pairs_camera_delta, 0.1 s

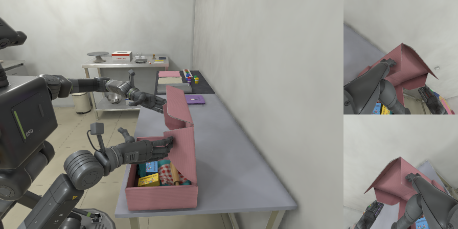R -83 61 599, 10 -38 92, 98 19 -3, 96, tips 15 -36 106, 21 131 106, 4 130 108, -12 131 105, -31 125 84. L -91 -31 780, 17 53 -83, -97 -5 -23, 96, tips 15 36 106, 21 -130 107, 4 -132 108, -12 -130 105, -30 -124 85. Base. Camera 635, 0 -89 -46

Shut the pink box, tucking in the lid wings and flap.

R: position x=-1 y=-1 z=+1 rotation rx=+0.1 ry=-0.5 rz=-0.5 grip=-1 thumb thumb_x=+0 thumb_y=+0 thumb_z=+0 index index_x=+0 index_y=-2 index_z=+2 middle middle_x=+0 middle_y=-2 middle_z=+1 ring ring_x=+0 ring_y=+0 ring_z=+0 little little_x=+0 little_y=+0 little_z=+1 | L: position x=-1 y=+1 z=-2 rotation rx=-0.2 ry=+0.4 rz=+0.2 thumb thumb_x=+0 thumb_y=+0 thumb_z=+0 index index_x=+0 index_y=+1 index_z=+1 middle middle_x=+0 middle_y=+3 middle_z=+1 ring ring_x=+0 ring_y=+0 ring_z=+0 little little_x=+0 little_y=-1 little_z=-1 | base forward=+0 left=+0 turn_left=+0.0
